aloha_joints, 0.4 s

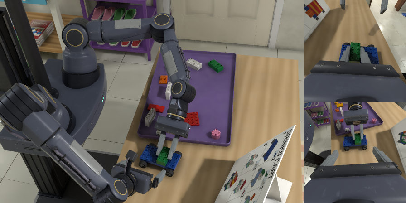R joints 42 32 8 91 31 73 50, 448 -307 120, 15 81 -57, 98 -19 0, 110. L joints 10 85 58 77 -35 39 115, 484 -194 52, -16 -83 -54, -98 19 0, 31. Torso joints 517. Base. Camera 691 -958 1093, -21 68 -71, 97 22 -7
[0.179, 1.478, 1.010, 1.352, -0.603, 0.674, 2.003, 0.28, 0.733, 0.558, 0.135, 1.594, 0.536, 1.269, 0.881, 1.00, 0.517, 0.000, 0.000, 0.000]

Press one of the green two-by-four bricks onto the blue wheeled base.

[0.183, 1.465, 1.012, 1.376, -0.615, 0.661, 2.019, 0.00, 0.734, 0.555, 0.135, 1.597, 0.537, 1.270, 0.880, 1.00, 0.517, 0.000, 0.000, 0.000]
